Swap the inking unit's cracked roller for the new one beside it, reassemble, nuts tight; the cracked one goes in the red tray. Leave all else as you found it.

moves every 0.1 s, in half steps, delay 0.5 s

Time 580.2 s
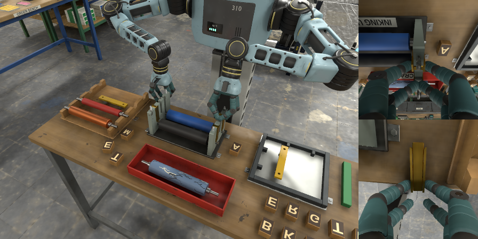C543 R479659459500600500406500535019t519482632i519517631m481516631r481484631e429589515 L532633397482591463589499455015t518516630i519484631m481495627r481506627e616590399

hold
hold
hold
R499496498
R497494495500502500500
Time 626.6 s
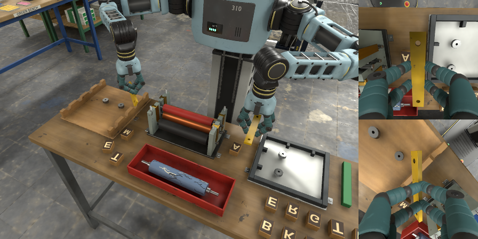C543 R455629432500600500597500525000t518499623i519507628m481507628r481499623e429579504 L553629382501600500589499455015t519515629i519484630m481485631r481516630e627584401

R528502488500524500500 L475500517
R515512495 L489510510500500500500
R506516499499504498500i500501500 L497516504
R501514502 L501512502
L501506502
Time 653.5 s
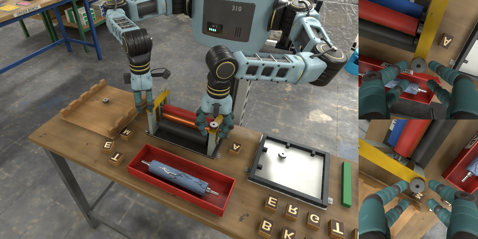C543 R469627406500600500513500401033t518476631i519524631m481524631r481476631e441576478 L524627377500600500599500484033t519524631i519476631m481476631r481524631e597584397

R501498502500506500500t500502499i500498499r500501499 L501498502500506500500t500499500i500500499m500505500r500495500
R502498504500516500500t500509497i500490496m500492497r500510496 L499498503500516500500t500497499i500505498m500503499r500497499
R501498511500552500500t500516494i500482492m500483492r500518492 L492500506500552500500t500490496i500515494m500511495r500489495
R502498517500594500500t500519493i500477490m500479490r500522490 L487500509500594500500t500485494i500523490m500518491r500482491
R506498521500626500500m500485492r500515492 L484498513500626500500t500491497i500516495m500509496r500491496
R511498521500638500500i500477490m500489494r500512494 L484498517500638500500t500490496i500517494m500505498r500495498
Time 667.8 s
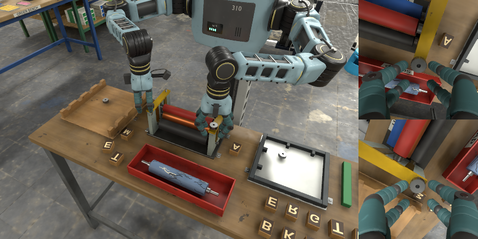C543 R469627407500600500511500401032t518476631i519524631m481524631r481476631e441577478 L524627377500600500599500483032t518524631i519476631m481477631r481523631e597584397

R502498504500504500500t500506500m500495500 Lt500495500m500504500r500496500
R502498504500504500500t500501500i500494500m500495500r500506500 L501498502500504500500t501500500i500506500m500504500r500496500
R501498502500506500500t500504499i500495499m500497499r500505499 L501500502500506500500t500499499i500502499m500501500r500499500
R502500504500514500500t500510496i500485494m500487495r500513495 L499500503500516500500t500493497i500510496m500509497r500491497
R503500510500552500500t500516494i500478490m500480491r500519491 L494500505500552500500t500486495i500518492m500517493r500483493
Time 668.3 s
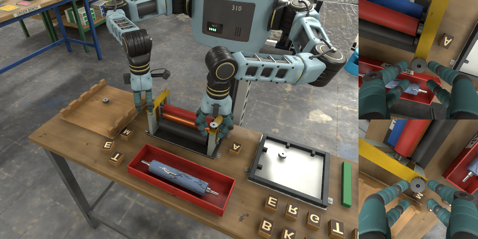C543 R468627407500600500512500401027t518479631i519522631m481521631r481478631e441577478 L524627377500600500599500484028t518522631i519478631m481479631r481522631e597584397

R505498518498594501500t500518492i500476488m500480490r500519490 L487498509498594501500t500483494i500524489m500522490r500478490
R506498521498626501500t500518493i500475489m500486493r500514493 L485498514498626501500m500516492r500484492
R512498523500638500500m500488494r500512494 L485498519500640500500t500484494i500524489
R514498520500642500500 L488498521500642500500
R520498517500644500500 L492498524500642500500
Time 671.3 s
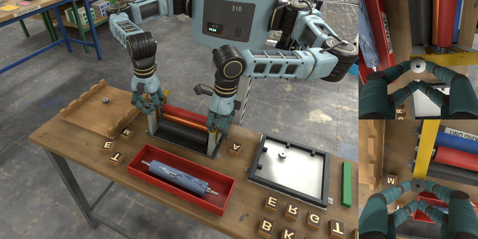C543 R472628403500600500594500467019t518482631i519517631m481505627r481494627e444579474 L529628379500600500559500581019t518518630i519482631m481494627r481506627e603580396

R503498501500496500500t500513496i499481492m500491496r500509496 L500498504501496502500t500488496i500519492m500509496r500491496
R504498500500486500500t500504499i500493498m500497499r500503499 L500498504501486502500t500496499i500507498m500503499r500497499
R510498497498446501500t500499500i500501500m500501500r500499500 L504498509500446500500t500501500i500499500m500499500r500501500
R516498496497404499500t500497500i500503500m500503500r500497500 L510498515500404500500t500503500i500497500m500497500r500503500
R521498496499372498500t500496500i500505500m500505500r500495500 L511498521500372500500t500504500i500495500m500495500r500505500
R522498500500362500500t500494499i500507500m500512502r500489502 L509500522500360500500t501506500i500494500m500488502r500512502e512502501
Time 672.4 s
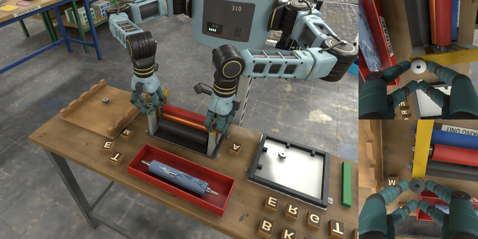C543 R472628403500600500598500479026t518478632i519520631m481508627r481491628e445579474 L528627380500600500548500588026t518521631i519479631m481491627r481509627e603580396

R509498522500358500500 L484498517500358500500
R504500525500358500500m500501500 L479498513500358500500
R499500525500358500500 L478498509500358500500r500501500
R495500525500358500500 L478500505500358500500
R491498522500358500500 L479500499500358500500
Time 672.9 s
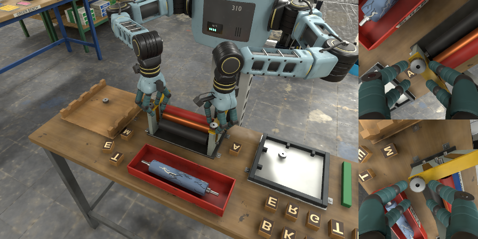C543 R477628404500600500567500574033t518475631i519524631m481522631r481478631e445578474 L528628384500600500448500586032t519524631i519476631m481478630r481522630e604580396

R488498520500358500500 L481500494500358500500
R484498517500358500500 L481498489500356500500
R481498512500358500500 L485498488500358500500
R479500508500356500500 L487498484499358498500
R479500504500356500500 L493500481499358498500
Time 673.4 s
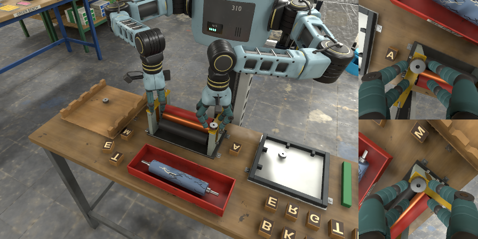C543 R478628409500600500469500595033t518476631i519524631m481524631r481476631e443578476 L524627386500600500400500497032t519524631i519476631m481476631r481523631e600582396

R479500499500358500500 L498500479500358500500
R479498495500358500500 L504500480498358501500
R482498491500358500500 L508498480498358501500
R485498488500358500500 L512498483500358500500
R489498483500358500500 L514498484500358500500
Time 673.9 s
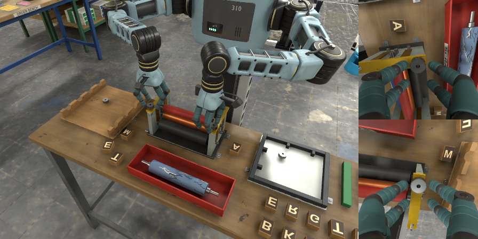C543 R474628412500600500402500520033t518476631i519524631m481524631r481476631e440578480 L520627384500600500453500412032t519524631i519476631m481476631r481524631e595582397

R493498481500358500500 L519500488500358500500
R497498481500364500500 L520500490500364500500
R498498487498404501500 L515498495500404500500
R501498493498448501500 L510498497500448500500
hold
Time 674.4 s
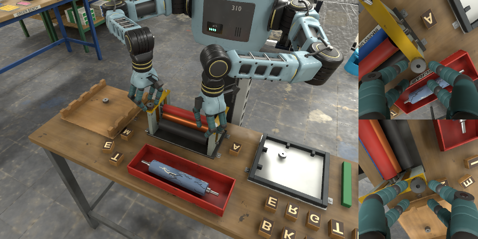C543 R470628410500600500434500425033t518476631i519524631m481524631r481476631e440578481 L520627379500600500553500415032t519524631i519476631m481476631r481524631e595583397

R501500502
hold
hold
hold
R502498504500502500500t500510500i500494500m500490500r500505500 L502498504500502500500t500490500i500510500m500505500r500490500
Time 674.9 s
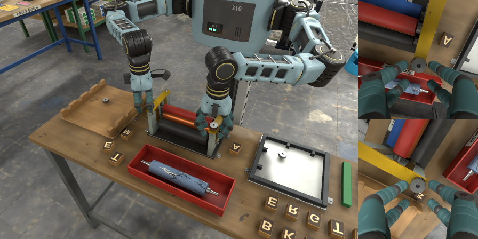C543 R468628407500600500511500401033t518476631i519524631m481524631r481476631e441578478 L524628377500600500598500482032t519524631i519476631m481476631r481524631e597585397

hold
R501498502500504500500t500505500i500494500m500495500r500505500 L499500503500504500500t500495500i500505500m500505500r500496500
R501498502500504500500t500499499i500494499m500496500r500505500 L499500503500504500500t500502500i500500499m500505500r500496501
R501498502500506500500i500499499r500505500 L499500503500506500500i500500499m500505500r500498500
R500500504500514500500t500504499i500497499m500499500r500501500 L499500503500516500500t500490497i500512496m500510497r500490497
R501498511500552500500t500518494i500478491m500480491r500519491e497494504 L492498506500554500500t500476490i500533484m500528485r500472484e496500502
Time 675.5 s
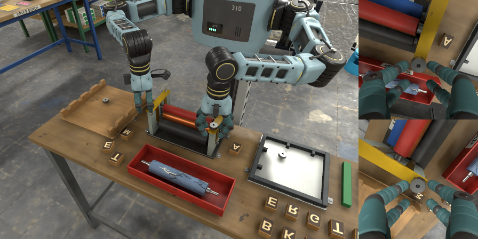C543 R469628407500600500512500401026t518480631i519522631m481520631r481478631e441578478 L524628377500600500599500484024t519520631i519479631m481478631r481520631e597585397

R505498518500594500500t500530485i500460475m500463475r500536476 L487498509500600500500t500466480i500546467m500541468r500459468e487490500
R506498521500626500500t500536477i500451461m500458463r500543464 L482498513500632500500t500466479i500547464e482488500
R511498521500638500500t501533480i500455466m500469473r500532474 L482498518500646500500t500469482i500544469m500529477r500471477e489486501
R514498520500642500500t501531483i500457469m500471477r500529478 L487498522500648500500t500471484i500543471m500527479r500473479
R517498516500642500500t501529484i500457470m500472478r500528479 L492498524500648500500i500542472m500527480r500474480
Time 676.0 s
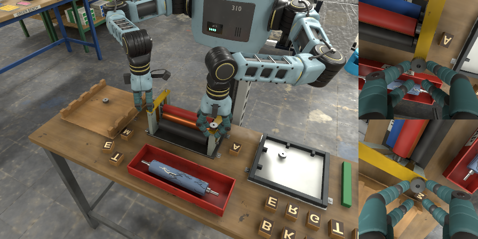C543 R468628407500600500506500400023t518481631i519519631m481514631r481484631e441578478 L523628377500600500597500477020t519518631i519482631m481488630r481511630e597585397

R521498512500642500500t500529484i500458471m500473479r500528480 L497498526500648500500t500472485m500526481r500474481
R522498509500642500500 L502498526500648500500i500541473
R524498504500642500500t500528485i500459472m500474480r500527481 L508498525501648502500m500526482r500475482
R524498499499642498500 L513498522501648502500
R522498495499642498500 L517498521500648500500t500473486i500540474m500525482
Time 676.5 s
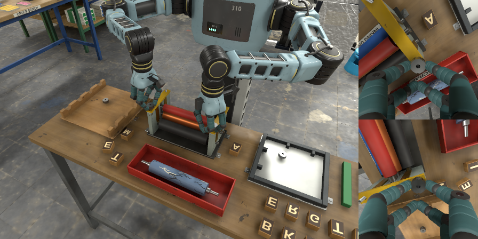C543 R470628411500600500424500435018t519483630i519517631m481503626r481494626e439577481 L520628380500600500536500407018t519517630i519483631m481494626r481504626e594583397

R522498491500642500500 L521498516500650500500
R518498487500642500500 L523498511500650500500
R516498483500640500500 L525498505500648500500
R511498481498640501500 L525498501500648500500
R508498480498640501500 L524498495500648500500
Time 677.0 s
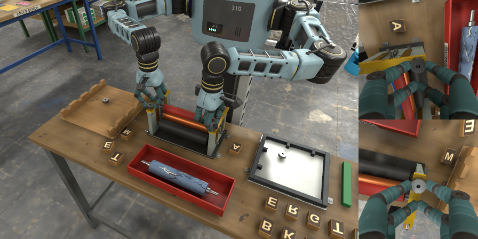C543 R475628412500600500405500532018t519483630i519518631m481503626r481494626e440578480 L521628385500600500434500425018t519517630i519482631m481494627r481504626e596582396

R503498479500642500500 L521498489500650500500
R499498480500640500500 L520498486501646502500
R495498482500628500500 L514498484501634502500
R493498486498614501500e508492489 L510498484501618502500
R493498490498602501500e505492493 L506498486498602501500
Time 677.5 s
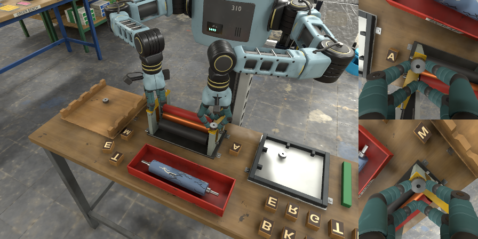C543 R478628408500600500480500598018t519483630i519518631m481503626r481494626e443579476 L526628386500600500403500525018t519517630i519482631m481494627r481504626e601581396

R492498493500594500500e505496493 L504498485498594501500
R492498493500586500500 L500498487500586500500
R491498496500580500500 L498498487500580500500
R492498497498574501500 L497498490500572500500
R493498499500570500500 L497498490501568502500
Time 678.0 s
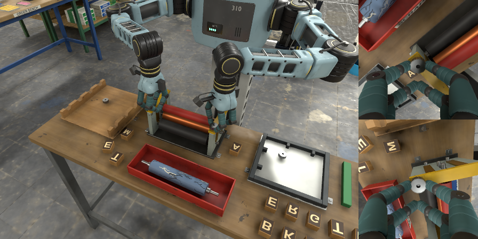C543 R476628404500600500568500573018t519483630i519517631m481503626r481494626e445579474 L529628383500600501468500595018t519517630i519482631m481494627r481504626e604581396

R493498499500564500500 L496498491501562502500
R494498501500558500500 L494498492500558500500
R495498503500552500500 L495498494500552500500
R496498506500546500500 L496498496500546500500
R497498508500530500500 L497498499498530501500i501541472m500526481r500474481
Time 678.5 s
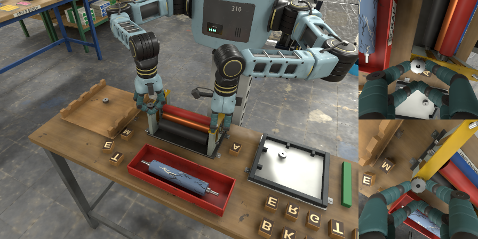C543 R474628403500600500598500522018t518483630i519517631m481503626r481494626e445579473 L529628381500600500527500596018t520517630i519482631m481494627r481504626e604580396

Lt498471485i501541472
hold
hold
R503498510500498500500t501522490i500469482m500480486r500521487 L496498506500498500500t500478490i501532482m500521487r500480487
R504498509500488500500t500508497i500488495m500493496r500508496 L497498508500488500500t500492497i500512495m500507496r500493496
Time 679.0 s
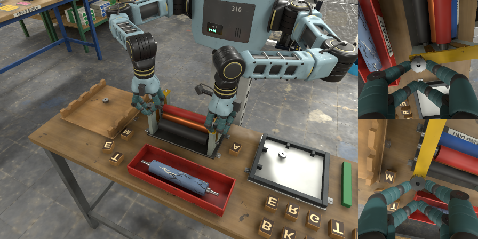C543 R472628402500600499599500483017t518483630i519516630m481503626r481494626e445579474 L529628378501600500561499579018t519517630i519484630m481494627r481504626e603580396

R511498508500452500500t500499500i500501500m500501500r500499500 L498498514500452500500t501501500i500499500m500499500r500501500
R516498510502412499500t500497500i500503500m500503500r500497500 L501498520500410500500t500503500i500497500m500497500r500503500
R519498511502382499500t501496500i500505500m500504500r500495500 L503498523500380500500t500505500i500495500m500496500r500505500
R520498512500370500500t501494500i500507500m500513502r500490502 L501498524500368500500t500506500i500494500m500489502r500512502
R518500513500366500500t501494500i500505500m500514503r500488503 L498498523500366500500t500504500i500494500m500488503r500514503e500498500
R517500516500366500500t501498500m500513503r500489503 L497500521500366500500t500501500i500498500m500489503r500512503
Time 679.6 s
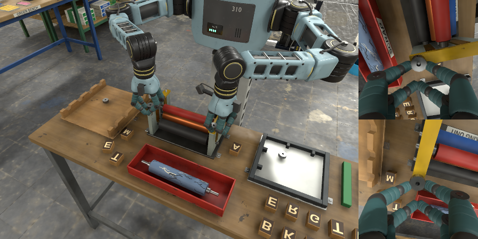C543 R472628402500600499598500481018t517483630i519516630m481504626r481494627e444579474 L529628378501600500563500578018t518518631i519483630m481494627r481504626e603580396

R513500518500366500500t501501500i500501500m500508502 L493500521498366501500m500492502r500508502
R511498521500368500500r500495501 L490500521500366500500r500505502
R506498521500368500500m500503501r500497501 L484498517500368500500m500497501
R502498521500374500500 L484498513500374500500
R501500515500410500500 L487498509500410500500
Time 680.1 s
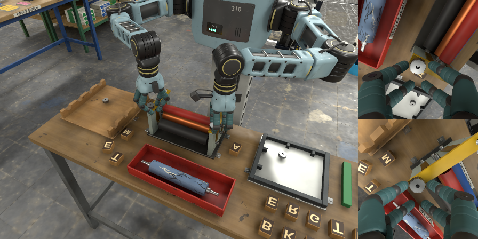C543 R476628404500600500583500556032t518475631i519523631m481515628r481484628e445579474 L529628382500600500489500599032t518525631i519476631m481484629r481515628e604581396

hold
hold
R502498504
hold
Rt500505500i500495500m500495500r500505500 Lt500495500i500505500m500505500r500495500
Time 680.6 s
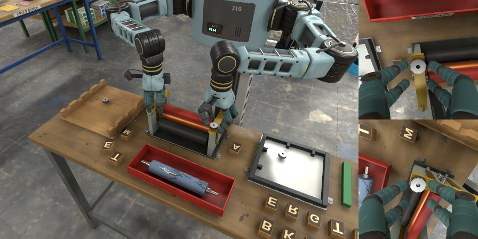C543 R478628407500600500499500600032t519476631i519524631m481523631r481476631e443578475 L527628386500600500411500547032t518524631i519476631m481477631r481523631e602581396

Rt500503500i500496499m500496499r500505499 Lt500490500i500510500
Rt500514495i500478492m500478492r500523492 L503498501498502501500t500493500m500505500r500495500
R501500502500502500500t500504500i500496500m500496500r500504500 Lt500496500i500499500m500505500r500495500
R500498500500504500500t500497501i500503501m500499502r500501502 L503500501500504500500t500501500m500505500r500495500
R500498500500506500500t500503500i500494499m500500501r500501501 L503500501500506500500t500493498i500512496m500509497r500491497
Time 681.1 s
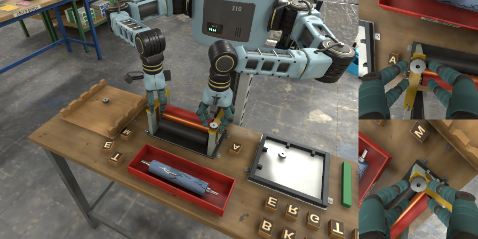C543 R478628408500600500479500598032t519476631i519524631m481523631r481476631e443578476 L526628386500600501404500527032t518524631i519476631m481476631r481524631e601581396

R500500500500512500500t500518492i500472486m500476487r500524487 L503500501500512500500t500479490i500533484m500528485r500472485
R501500497498528501500t500530483i500456470m500460470r500540469 L504500500500528500500t500467481i500546468m500541469r500460469
R502498495498546501500t500532480i500453464m500462467r500538467 L508498498500546500500t500466479i500547465m500535471r500465471
R501498493500558500500t500533480i500453463m500465469 L510498497500558500500t500468482i500546467m500530476r500470476
R501498493500560500500t500532481 L510498497500560500500t500469482m500529477r500471477
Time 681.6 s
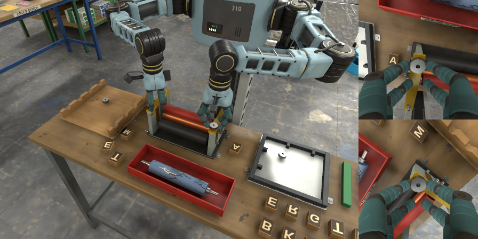C543 R478628408500600501481500598024t519480631i519520631m481514630r481486630e443578476 L526628386500600500404500529024t518519631i519479631m481484631r481516631e602581396

R501498493500556500500 L510498497500554500500t500470483i500545469m500529478r500471478
R500498496498546501500 L507498496500546500500i500544469
R501498497498530501500 L505498497498530501500i500544470m500528479r500472479
R502498499500516500500 L504498500498516501500
L503498501
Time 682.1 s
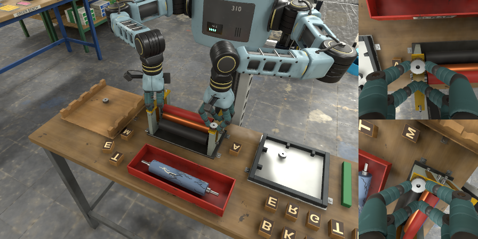C543 R478628407500600500507500600018t518484629i519518630m481505626r481496626e443579475 L527628386500600500416500553018t518516630i519482631m481495626r481505626e602581396

Lt500471484i500543470
hold
L503498501500504500500
L504498498500522500500
L504498496500542500500
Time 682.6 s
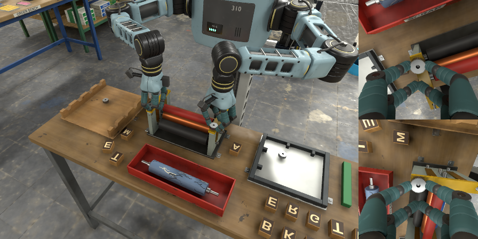C543 R478628406500600500532500595018t518484629i519518630m481505626r481496626e444579474 L528628385500600500432500573018t519516630i519482631m481495626r481505626e603581396

L506498495501548502500
L504498496501542502500
L503498496
L502498499500512500500
hold
Lt497471484i501543470
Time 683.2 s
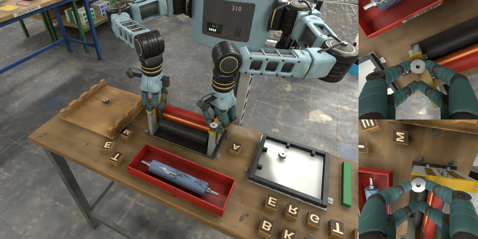C543 R478628406501600500533499595018t518484629i519518630m481505626r481496626e444579474 L528628385500600500439500580018t520516630i519482631m481495626r481505626e603581396

Li501543470
Rt500525487i499461475m500472479r500528479 Lt498477489i501535480m500522486r500478486
Rt500509496i500485494m500489494r500511494 Lt500492497i501513495m500508496r500492496
Rt500499500i500501500m500501500r500499500 Lt501501500i500499500m500499500r500501500
Rt500497500i500503500m500503500r500497500 Lt501503500i500497500m500497500r500503500
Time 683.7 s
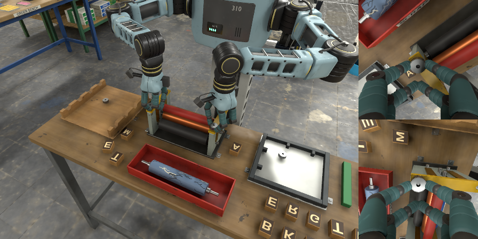C543 R478628405501600500533499595018t518484629i519518630m481505626r481496626e444579474 L529628384500600500455500589018t521516630i519482631m481495626r481505626e604581396

Rt500496500i500505500m500504500r500496500 Lt500504500i500495500m500495500r500504500
Rt500492501i500507501m500513503r500486503 L501498502t499508500i500492500m500487502r500513502
Rt500492501i500507500m500515503r500485503 Lt499508500m500485503r500515503
Rt500496501i500503500m500514503r500486503 Lt499504500i500497500m500487503r500514503
Rm500509502r500491502 Lm500491502r500509502
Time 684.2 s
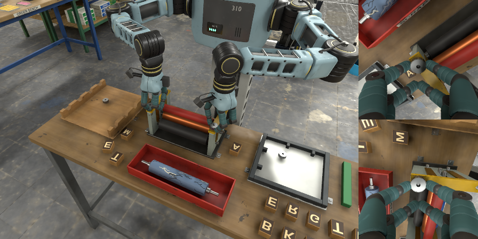C543 R478628405501600500533499594022t518482629i519520630m481507627r481494627e444579474 L529628384500600500455500589022t520519631i519481631m481493627r481507627e604581396

Ri500499501 Lm500495502r500505502
Rm500503501r500497501 Lr500503501
hold
R499496503 L501498502m500499500
R499492503 L499492503500494500500
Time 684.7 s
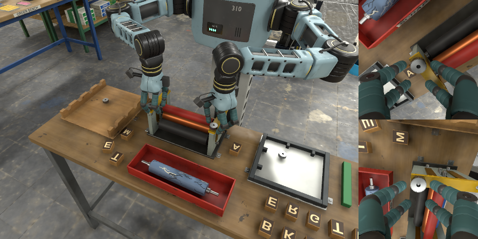C543 R478628405500600500533500594037t518473630i519527630m481522630r481478630e444579474 L529628384500600500455500589038t519527631i519473631m481478630r481522630e604581396

R501484502 L500486504500486500500
R502470504498502501500 L497470508500468500500
R500458504 L498458510500452500500
R493458508500504500500 L503458510500432500500
R481468516500504500500 L515468508500416500500
R463482530500506500500 L538482508500406500500
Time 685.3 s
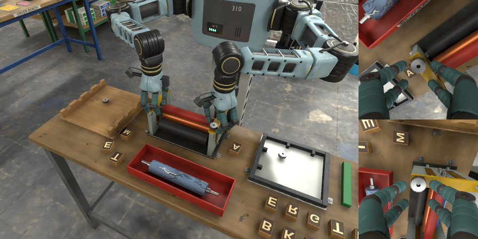C543 R478627406500600500533499594036t518474631i519526631m481525631r481475631e444579474 L529627384500600500454500589037t519527631i519474631m481474631r481525631e604581396

R445492546500506500500 L563494504500404500500
R420504567 L592510501499404498500
R403512582500504500500 L617522497499404498500
R391522591500504500500 L631536494499402498500
R387530592502506499500 L635546493502402499500
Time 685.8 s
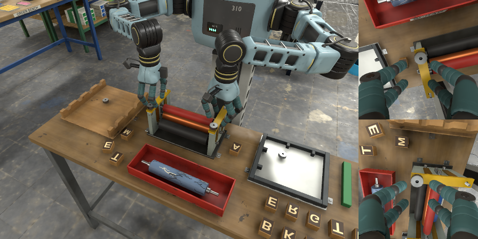C543 R476620407500600500535500594036t518474631i519526631m481525631r481475631e444576475 L530620385500600500420500560037t519527631i519474631m481474631r481525631e604578396

R386540593503506501500 L638556489502402499500
R384548594503506501500e473508612 L634564486502402499500
R384554594e481502610 L620572485501404497500
R387560592501504502500 L600576486499406498500
R400564582501504502500 L570576487499416498500
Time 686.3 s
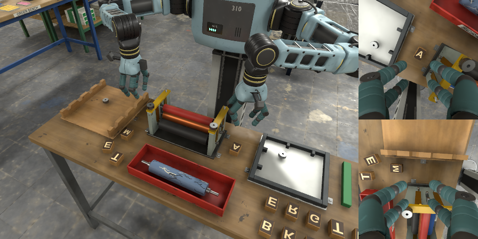C543 R457622422500600499538501592036t518474631i519526631m481525631r481475631e433577492 L551624384499600499400499493037t519527631i519474631m481474631r481525631e623580400

R418566568501506502500 L546574488499428498500
R439566548 L523560493500448500500
R461564533500504500500 L511544495500466500500e500500500
R480554519 L504526498e496500497
R493540508 L500512500
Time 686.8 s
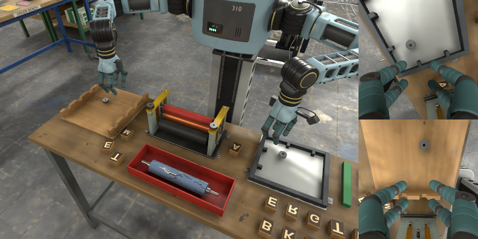C543 R433633442500600500542500591036t518474631i519526631m481525631r481475631e428579516 L576639381500600500429500429037t519527631i519474631m481474631r481525631e645582412

R499524503 L499504503500498500500
R501514502
L501500502
hold
hold
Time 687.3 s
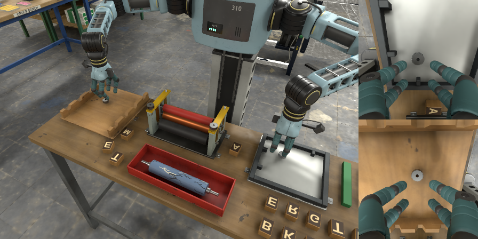C543 R422647450501600500544500590036t518474631i519526631m481525631r481475631e428581526 L581649379500600500455500411037t519527631i519474631m481474631r481525631e648583415

hold
R500516500 L501516502
R500532500 L503532501
R500540500 L504540503
R500534500 L503534501
R500522500 L502522504
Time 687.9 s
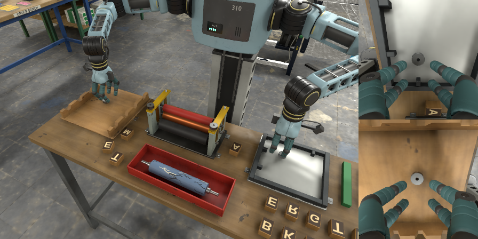C543 R422649451500600500545500590036t518474631i519526631m481525631r481475631e428581526 L580650379500600500455500411037t519527631i519474631m481474631r481525631e648583414

R501512502 L501512502
R501504502501502502500
hold
hold
hold
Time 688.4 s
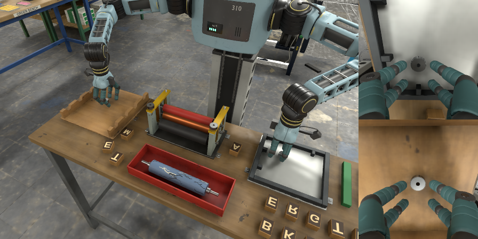C543 R422656450501600500544500590036t518474631i519526631m481525631r481475631e428583525 L581656379500600500455500411037t519527631i519474631m481474631r481525631e647584414

Rt501505501i500493500m500495500r500506500 Lt499495500i500506500m500506500r500495500
Rt501511501i500488500m500489500r500511500 Lt499489500i500512500m500512500r500489500
Rt500511500i500492500 Lt500489500
Rt500504498i500492497m500493498r500507498 Lt500499500i500504499m500504499r500496499
Rt500508496i500484493m500487495r500513495 Lt500495498i500511496m500509497r500491497
Rt500513493i500475488m500481490r500520490 Lt500489495i500520491m500516492r500484492
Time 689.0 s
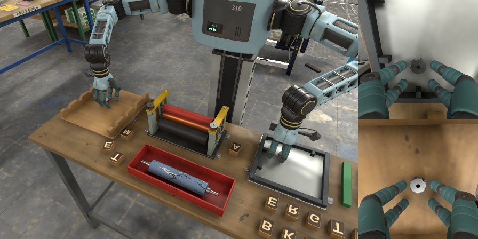C543 R422657450500600501545500589036t518474631i519526631m481525631r481475631e428583524 L581657379500600500455500411037t519527631i519474631m481474631r481525631e647585414

Rt500515494m500482491 Lt500485494i500523490m500520491r500480491
Rt500516494i500475489m500488494r500512494 Lm500514493r500486493
Lt500484494i500523490m500511495r500489495
hold
R501498502 L501498502
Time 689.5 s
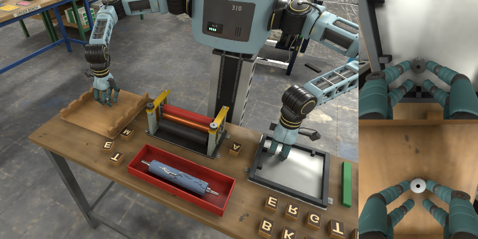C543 R422657450500600500545500589021t519481631i519518631m481513629r481487629e428583524 L581657379500600500455500411022t519520631i519482631m481485630r481515630e647585414

hold
R501496502500498500500
R502494504500490500500 L501494502500496500500
R503488505500478500500 L500488500500490500500
R504476509498456501500 L499476498500480500500
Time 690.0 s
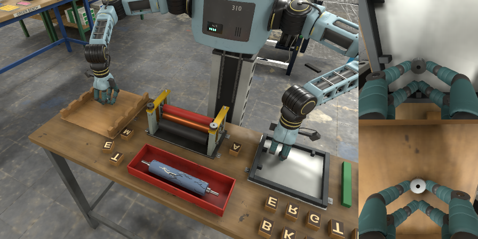C543 R422657450500600500545500589019t519482630i519517631m481506626r481495626e428583524 L581657379500600500455500411019t519518630i519483630m481494626r481506626e647585414

R504464512498432501500 L498464496500468500500
R510456515500404500500 L493452499499454498500
R517452516500384500500 L484444504500444500500
R531448513500370500500 L466438513500438500500
R544446507500366500500 L450434521500436500500
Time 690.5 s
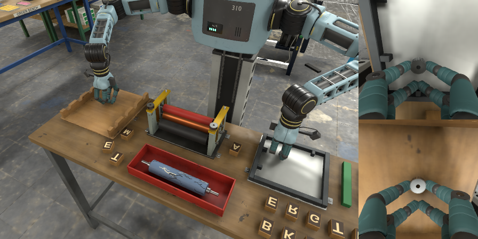C543 R422656450500600501538500592019t519482630i519517631m481506626r481495626e428583525 L581656379500600500458500409019t519518630i519482631m481494627r481506626e647585414

R560444499502364499500 L429430533500434500500
R574444492502364499500 L416430542500434500500e445492458
R581444484502362499500 L408432548500434500500
R584448480500362500500e495488464 L406436549500434500500
R583450474500364500500 L407442551500434500500
